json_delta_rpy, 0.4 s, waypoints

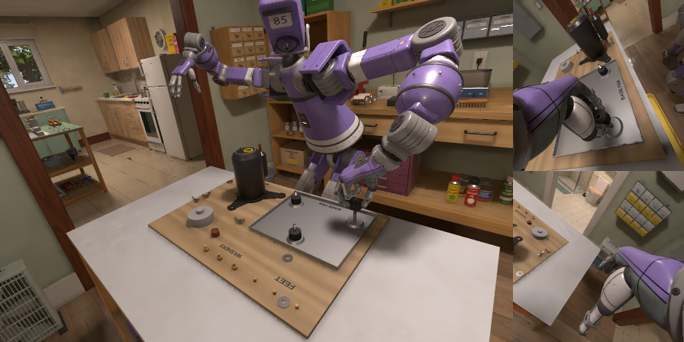R 458 -238 353, 0 0 -100, 91 42 0, 96, tips 15 -12 123, 21 106 124, 4 106 125, -13 107 122. L 261 496 77, 0 0 -100, -57 82 0, 23, tips 15 -29 124, 24 -67 125, 6 -66 125, -10 -43 55. Base. Camera 725 910 454, -39 -83 -40, -88 47 -13

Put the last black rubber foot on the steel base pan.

{"right": {"position": {"x": -0.1, "y": -0.2, "z": -0.1}, "rotation": {"roll": 0.0, "pitch": -0.1, "yaw": 0.0}, "thumb": {"thumb_x": -0.1, "thumb_y": 0.1, "thumb_z": 0.0}, "index": {"index_x": 0.0, "index_y": -0.1, "index_z": 0.0}, "middle": {"middle_x": 0.0, "middle_y": -0.1, "middle_z": 0.0}, "ring": {"ring_x": 0.0, "ring_y": -0.1, "ring_z": 0.0}}, "left": {"position": {"x": -0.3, "y": -0.3, "z": -9.8}, "rotation": {"roll": 0.1, "pitch": 0.0, "yaw": 0.0}, "grip": 0.08, "thumb": {"thumb_x": 1.6, "thumb_y": -13.2, "thumb_z": -3.5}, "index": {"index_x": -1.1, "index_y": 8.0, "index_z": -2.3}, "middle": {"middle_x": -0.1, "middle_y": 5.4, "middle_z": -1.9}, "ring": {"ring_x": 0.0, "ring_y": 0.0, "ring_z": -0.1}}}
